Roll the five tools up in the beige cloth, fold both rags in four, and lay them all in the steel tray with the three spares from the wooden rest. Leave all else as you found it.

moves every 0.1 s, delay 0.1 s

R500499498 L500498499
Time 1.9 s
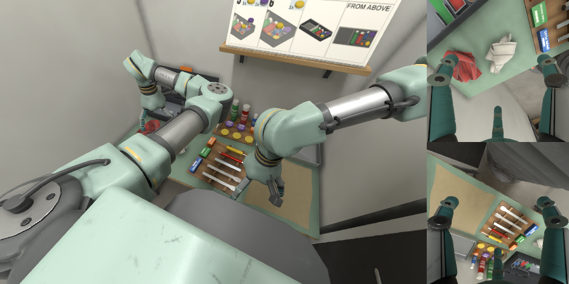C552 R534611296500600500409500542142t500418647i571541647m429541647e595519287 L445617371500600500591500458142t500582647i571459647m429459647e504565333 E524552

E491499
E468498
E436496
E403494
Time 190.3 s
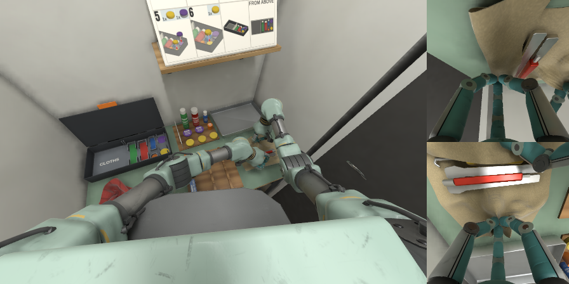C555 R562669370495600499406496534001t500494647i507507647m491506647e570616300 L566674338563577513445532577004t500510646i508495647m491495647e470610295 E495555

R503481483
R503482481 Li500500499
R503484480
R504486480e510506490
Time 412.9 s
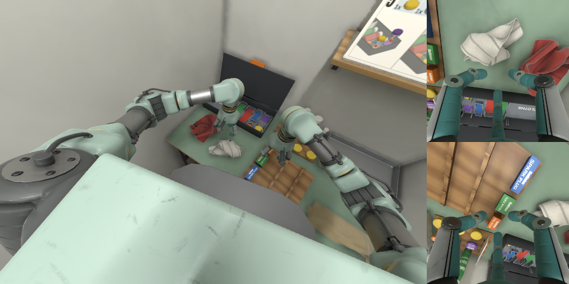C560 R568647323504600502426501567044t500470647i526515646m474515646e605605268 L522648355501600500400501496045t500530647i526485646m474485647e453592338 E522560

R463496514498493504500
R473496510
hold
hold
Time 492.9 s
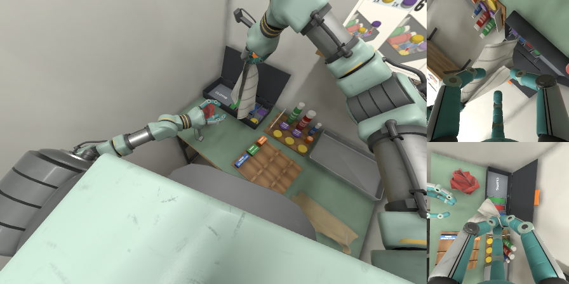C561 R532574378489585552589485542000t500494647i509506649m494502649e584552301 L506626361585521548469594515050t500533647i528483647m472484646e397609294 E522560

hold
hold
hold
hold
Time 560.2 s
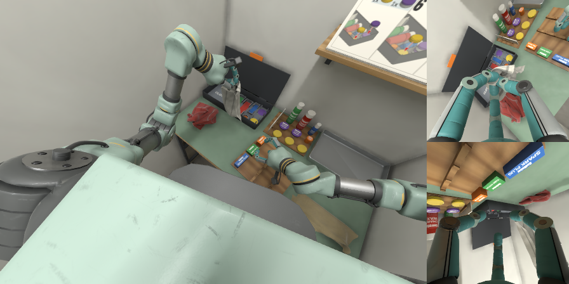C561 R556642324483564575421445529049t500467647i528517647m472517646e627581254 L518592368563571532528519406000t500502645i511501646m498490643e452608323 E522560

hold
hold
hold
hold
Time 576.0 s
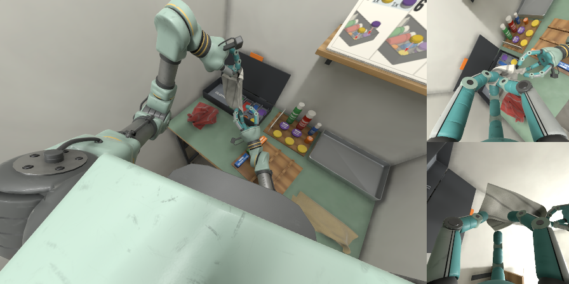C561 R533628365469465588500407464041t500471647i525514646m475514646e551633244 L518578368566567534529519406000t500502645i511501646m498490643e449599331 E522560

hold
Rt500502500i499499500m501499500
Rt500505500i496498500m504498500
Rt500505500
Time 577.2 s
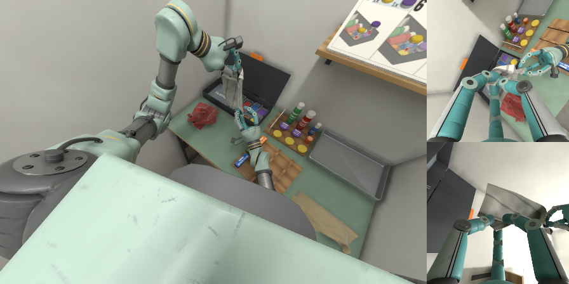C561 R533628365469465588500407464016t500486647i515508647m485509646e551633244 L518578368566567534529519406000t500502645i511501646m498490643e449599331 E522560

Rt500505500i496498500m504497500
Rt500505500i495498500m504498500
Rt500505500i495497500m504498500
Rt500505500i495497500m504498500
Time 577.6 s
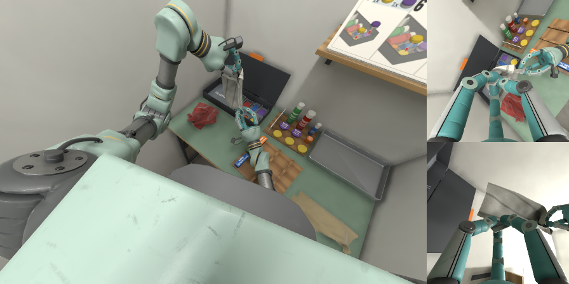C561 R533628365469465588500407464006t500491647i511506647m489506647e551633244 L518578368566567534529519406000t500502645i511501646m498490643e449599331 E522560

Rt500505500i495497500m504497500
Rt500506500i495497500m505497500
Rt500507499i495497499m506496499
Rt500505498i494496499m502498498
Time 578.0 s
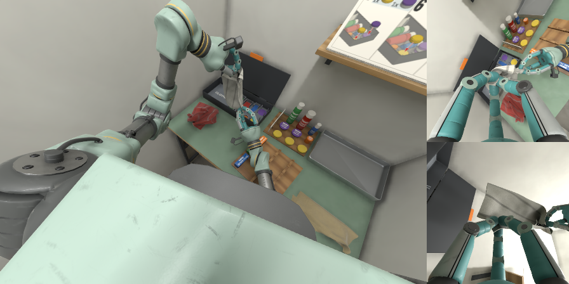C561 R533628365469465588500407464001t500493649i507504648m491507649e551633244 L518578368566567534529519406000t500502645i511501646m498490643e449599331 E522560

Rt500507497i494497497m506495497
Rt500518490i481489487m520487487
Rt500527482i471483474m532480475
Rt500532477i465480467m537477467
hold
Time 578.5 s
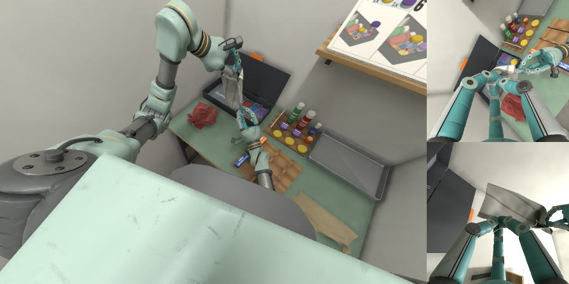C561 R533628365469465588500407464000t500495649i506503648m491507648e551633244 L518578368566567534529519406000t500502645i511501646m498490643e449599331 E522560

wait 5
R501496498497495498500 L496498502500502500500
R503492498494490496500e534498502 L492498506500503499500
R505489497492486494500e548496503 L488499510501505499500e500503498
R505489497491485494500e553492506 L487500512501505499500e501503498
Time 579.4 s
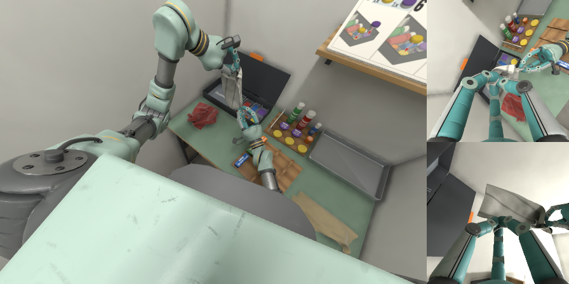C561 R533627365462469588500406467000t500495648i506503648m491507648e556633244 L516578370567567533527519406000t500502645i511501646m498490643e449599331 E522560

R505488497490485494500e556487510 L486501514501505499500e500503498
R504487497490485494500e557482513 L485502515500505499500e499501499
R504486497490485494500e559476517 L483503516500505499500e498501499
R504486497490484494500 L482505517500506499500e499502499
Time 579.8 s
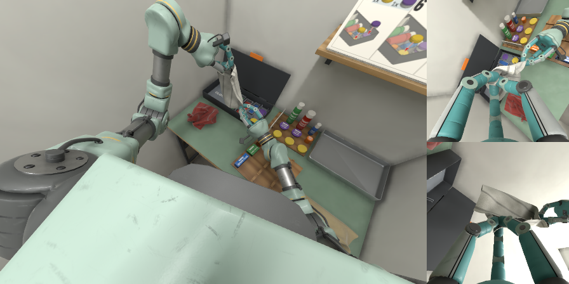C561 R533623365444483581498402479000t500495648i506503648m491507648e578628247 L511579375570566528521519404000t500502645i511501646m498490643e447600330 E522560

R504485497490484494500 L482508517501506499500
R505485497490484494500 L483510517501506499500
R505484497490485494500 L484512516501505499500
R505484497491486495500 L485512515501505499500
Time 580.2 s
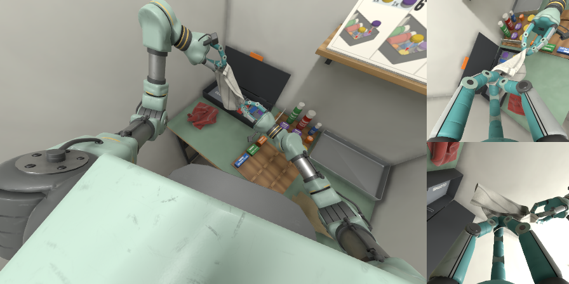C561 R534619364430496572494401489000t500495648i506503648m491507648e596616254 L505582381572565524514520403000t500501645i511501646m498490643e446601329 E522560

R503488497494490496500 L490509510
R502493498
R500497498499497499500
hold
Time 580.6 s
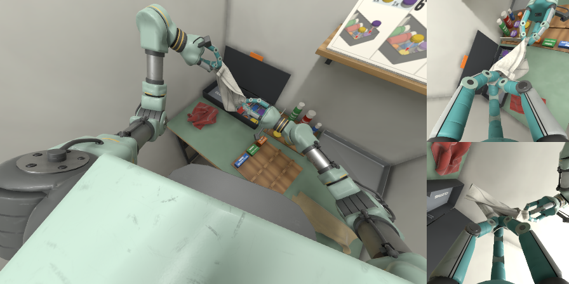C561 R535616363424502565492401494000t500495648i506503648m491507648e602610257 L502585384574564522512520403000t500501644i511502646m499490643e445601328 E522560

R500498498
R500498499500500500500
hold
hold
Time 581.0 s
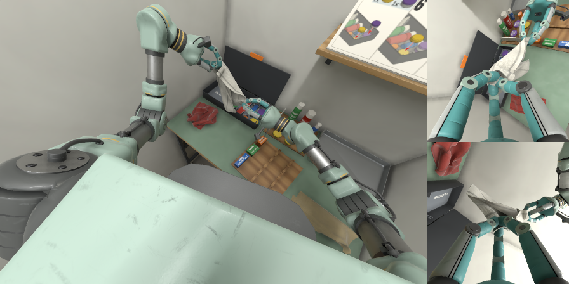C561 R535616363424503565491401494000t500495648i506503648m491507648e602610258 L502585384573564522512520403000t500501644i511502646m499490643e446601329 E522560

hold
hold
hold
hold
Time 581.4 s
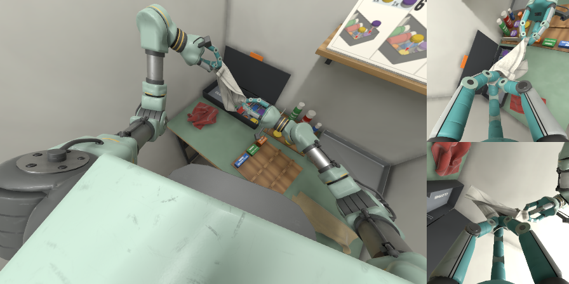C561 R535616363424503565491401494000t500495648i506503648m491507648e602609258 L502585384573564522512520403000t500501644i511502646m499490643e446601329 E522560

hold
hold
hold
hold
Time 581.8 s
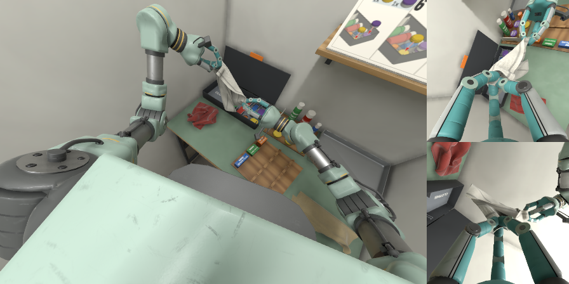C561 R535616363424503565491401494000t500495648i506503648m491507648e602609258 L502585384573564522512520403000t500501644i511502646m499490643e446601329 E522560

Re494504500
Re487510498
Re481516497
Re476519496
Re473520496
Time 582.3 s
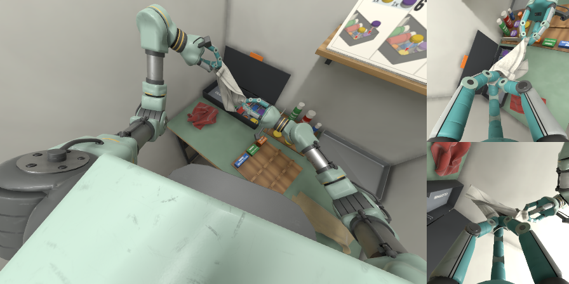C561 R535616363424503565492401494000t500495648i506503648m491507648e599612257 L502585384573564522512520403000t500501644i511502646m499490643e446601329 E522560

Re470520497
R500498499e467519498
Re466517499
hold
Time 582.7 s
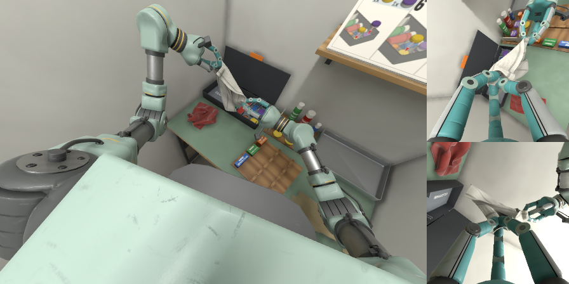C561 R535616363424503565491401494000t500495648i506503648m491507648e588620255 L502585384573564522512520403000t500501644i511502646m499490643e446601329 E522560

Re484506501
R501499498
hold
hold
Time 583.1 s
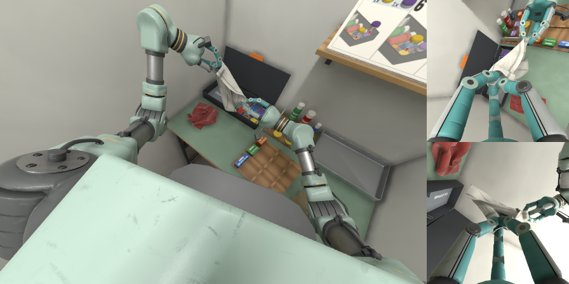C561 R535617363424503565491401494000t500495648i506503648m491507648e584622255 L503585384573564522512520403000t500501644i511502646m499490643e446601329 E522560

hold
hold
R500497499 L500499499
R501493498497498498500 L497504503500502499500
R502488498494496495500 L493511507500504499500e508502499
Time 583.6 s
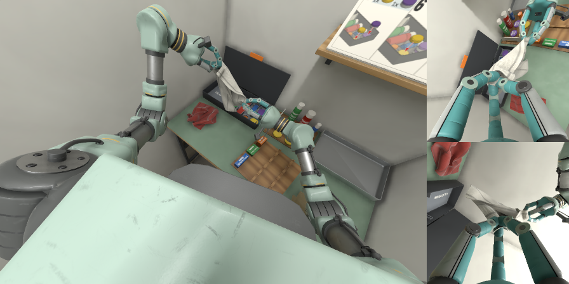C561 R535616363424503565491401494000t500495648i506503648m491507648e584622255 L502585384573564522512520403000t500501644i511502646m499490643e446601329 E522560

R503484497491498493500 L492516509500505499500
R503483496490501492500 L492519510500505499500
R503482495489503492500 L493519508500505499500
R502480494489504492500 L493519507500505499500m520522479
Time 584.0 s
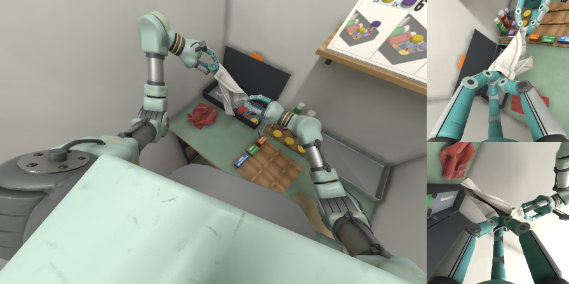C561 R536612363424515563484401504000t500495648i506503648m491507648e591617257 L500591387575563518506520402000t500500644i511502645m500489642e447603328 E522560

R502480494489504492500 L495518505501505499500
R501480495489505492500 L496518504501505499500e510503498
R502481495489505491500 L498518502501505499500e511503498
R502481495489505491500 L499517500501505499500e511503498
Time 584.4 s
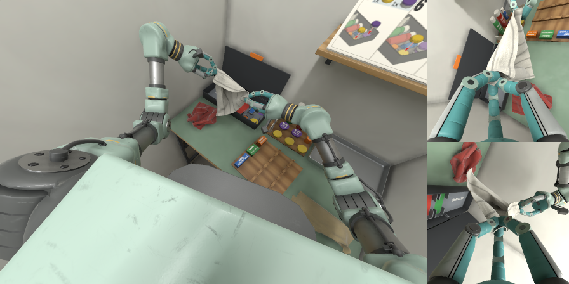C561 R536606361430532564474405519000t500495648i506503648m491507648e601608260 L498598390577562513500520402000t500500644i511503645m500489642e449604326 E522560

R502480495490505491500 L501517498501505499500e510504497
R502480496490505492500 L503516497501505498500e510505496
R502480496489505492500 L504515495502505498500e511506495
R502480496489505492500 L504514494502505497500
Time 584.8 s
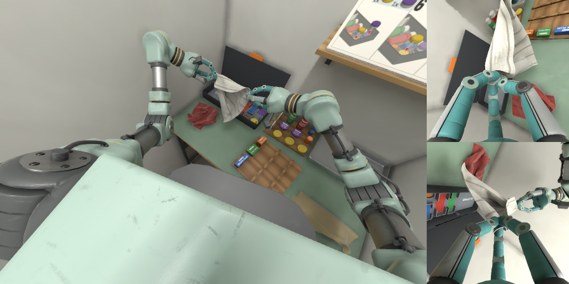C561 R537601360436544563467410529000t500495648i506503648m491507648e605602264 L499603389579561509495521402000t500500644i511503645m500489642e451606325 E522560

R502481496489506492500 L506514492502504497500
R502481495490506492500 L507513491502504497500
R502482495491506492500 L508512490502504497500
R501481495491507493500 L508511489502505498500t500480485
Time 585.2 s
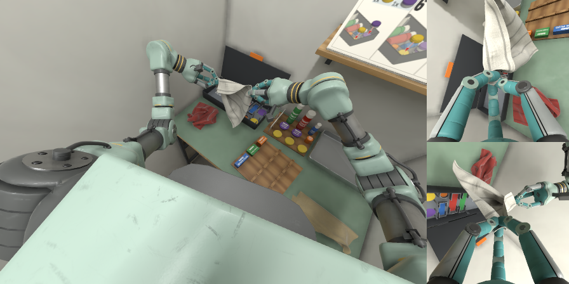C561 R538595359446558561461419543000t500495648i506503648m491507648e608590272 L501608387582558507491524403000t500500643i511503645m500489642e454609322 E522560

R501482496491507493500 L509511487502505498500
R501482496491507494500 L510510487502505497500
R501482496492507494500 L511509486502504497500e513507491
R501483496492508494500 L511509486502504497500e514507491
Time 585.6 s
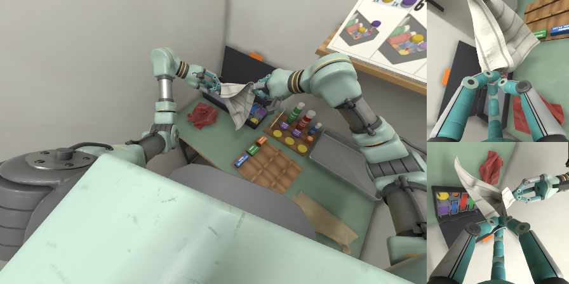C561 R539591358454567559460426553000t500495648i506503648m491507648e609583277 L504612384583555504486526404000t500500643i511503645m501489642e455612319 E522560

R501483496492508494500 L512507485502504497500e513507491
R501484496492508493500 L512507485502505497500e511506492
R501485496492507493500 L513506484502505497500e511506492
R501485497492507493500 L512505484502505498500e511505492
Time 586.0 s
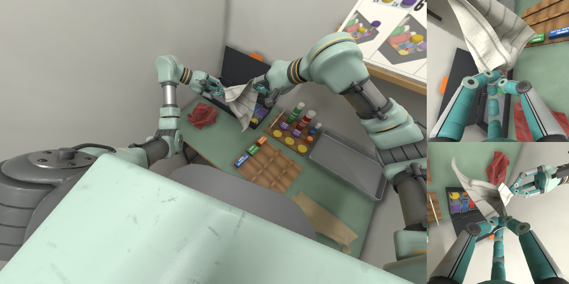C561 R539585357466576556460435564000t500495648i506503648m491507648e608569283 L508615379585552500482529406000t500500643i511503645m501489642e459615315 E522560

R500486497491507494500 L512504484502505498500e510505492
R500487497491508494500m536477467 L512503485502505497500
R500487497492508494500 L512503485502504497500
R500488497492508494500 L512502486502504497500
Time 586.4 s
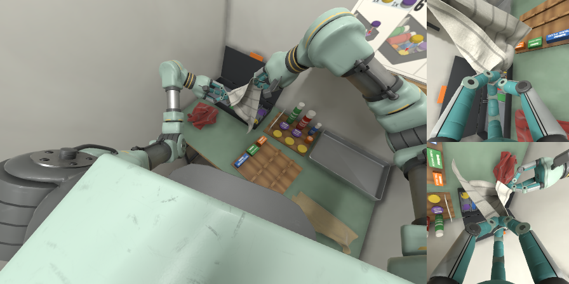C561 R540582357474582551461443572000t500495648i506503648m491507648e607561287 L512617375586550497478532408000t500499643i511503645m501489642e461617313 E522560

R500489498492508494500 L511501486502504497500
R500490498492507494500 L510500488502504497500
R500493498494505495500 L507500491501503498500
hold
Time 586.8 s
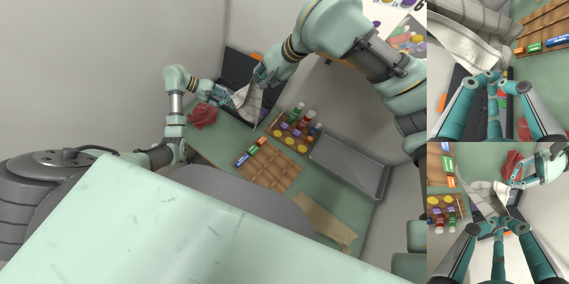C561 R540579356485588544464453581000t500495648i506503648m491507648e603549291 L516618370588547494475535409000t500499643i511503645m501488642e463619309 E522560

R500497498499501499500
hold
hold
hold
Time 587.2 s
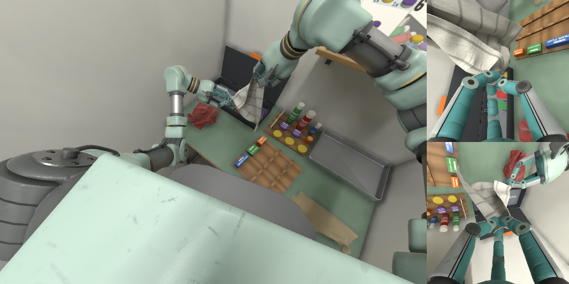C561 R540579356487589543464455582000t500495648i506503648m491507648e602548292 L516618370588547493475535410000t500499643i511503645m503488641e464619309 E522560

hold
hold
hold
hold
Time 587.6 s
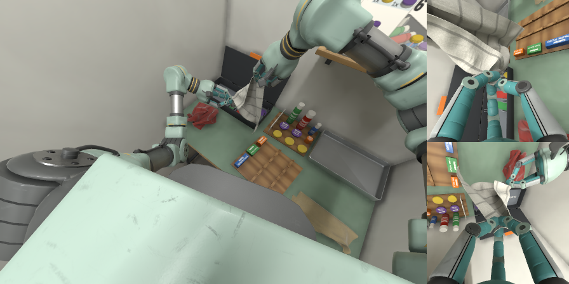C561 R540579356486589544464455582000t500495648i506503648m491507648e602548292 L516618370588547493475535410000t500499643i511503645m503488641e463619309 E522560

hold
Lm518522480
Lt500485489i471508478m513521484
Lt500502498i486499491m498512496
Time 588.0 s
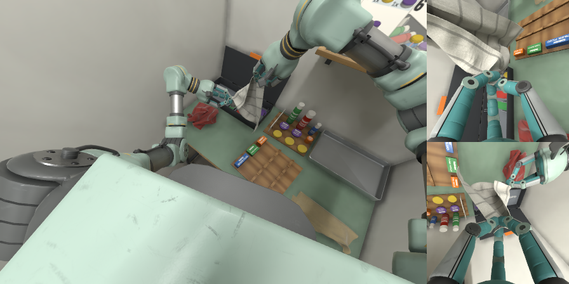C561 R540579356486589544464455582000t500495648i506503648m491507648e602548292 L516618370588547493475535410000t500499643i511503645m503488641e463619309 E522560

Lt500520503i505488500m481503504
Lt500522503i511484501m477497505
Lt500527505i510481502m473497507
Lt500515502i509490502
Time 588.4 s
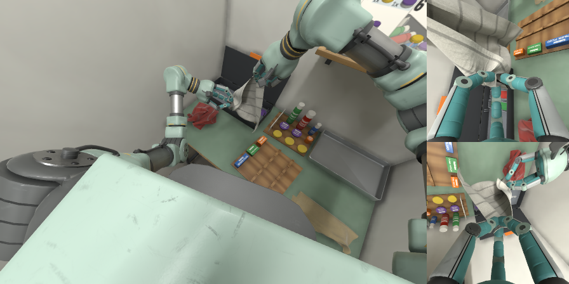C561 R540579356486589544464455582000t500495648i506503648m491507648e602548292 L516618370588547493475535410019t500517645i516492645m487489645e463619309 E522560

Lt500505501i504497501m494499501
Lt500500499i502500500
L496497498t500504500i505498500m496497500
L491496498m496497500
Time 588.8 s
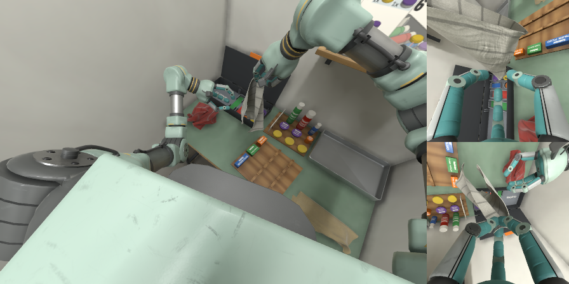C561 R540579356486589544464455582000t500495648i506503648m491507648e602548292 L516618370588547493475535410039t500527646i523486647m476487647e463619309 E522560

L486495498
L484494498e488499504
L483494497i501500500e488499504
L483494497e488499504
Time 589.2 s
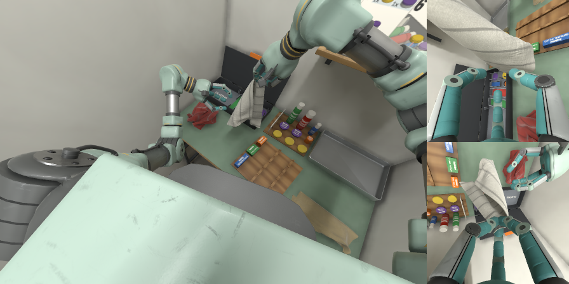C561 R540579356486589544464455582000t500495648i506503648m491507648e602548292 L511617370588547493475535410047t500531647i527484647m472484647e459619310 E522560

L483494497
L483494497
L486495498
hold
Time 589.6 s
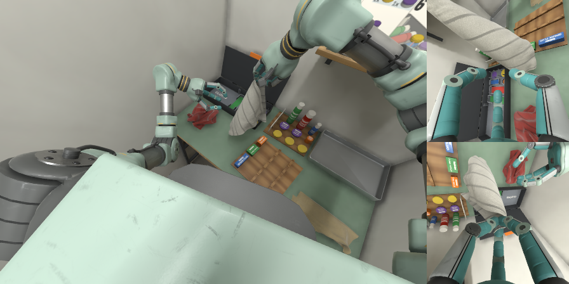C561 R540579356486589544464455582000t500495648i506503648m491507648e602548292 L506615369588547493475535410048t500531647i527484647m472484647e453620310 E522560

hold
hold
hold
hold
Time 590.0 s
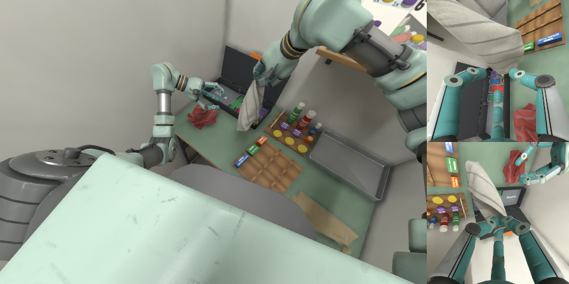C561 R540579356486589544464455582000t500495648i506503648m491507648e602548292 L505615369588547493475535410048t500531647i527484647m472484647e452619310 E522560

hold
hold
hold
hold
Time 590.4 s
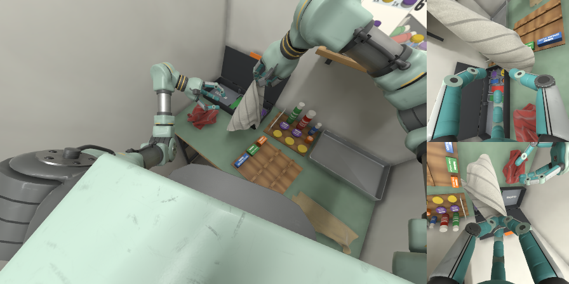C561 R540579356486589544464455582000t500495648i506503648m491507648e602548292 L505615369588547493475535410048t500531647i527484647m472484647e452619310 E522560

hold
hold
hold
hold
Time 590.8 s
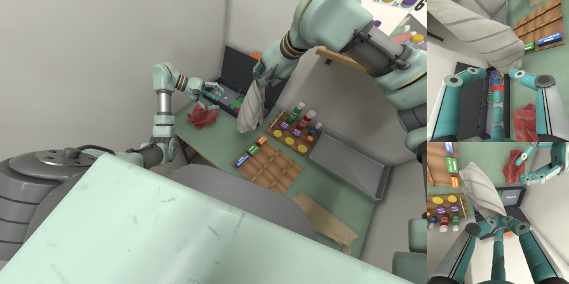C561 R540579356486589544464455582000t500495648i506503648m491507648e602548292 L505615369588547493475535410048t500531647i527484647m472484647e452619310 E522560

hold
hold
hold
hold
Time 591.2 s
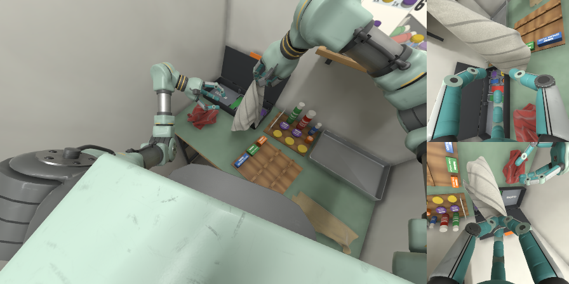C561 R540579356486589544464455582000t500495648i506503648m491507648e602548292 L505615369588547493475535410048t500531647i527484647m472484647e452619310 E522560

hold
hold
hold
hold
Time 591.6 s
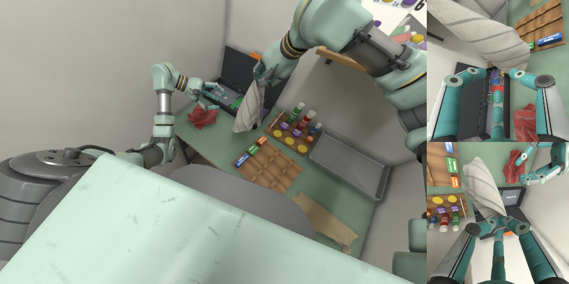C561 R540579356486589544464455582000t500495648i506503648m491507648e602548292 L505615369588547493475535410048t500531647i527484647m472484647e452619310 E522560

hold
hold
hold
hold
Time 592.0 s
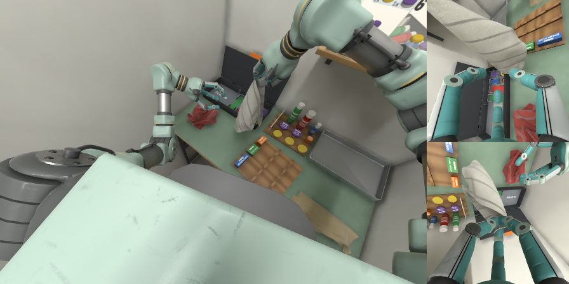C561 R540579356486589544464455582000t500495648i506503648m491507648e602548292 L505615369588547493475535410048t500531647i527484647m472484647e452619310 E522560

hold
hold
hold
hold
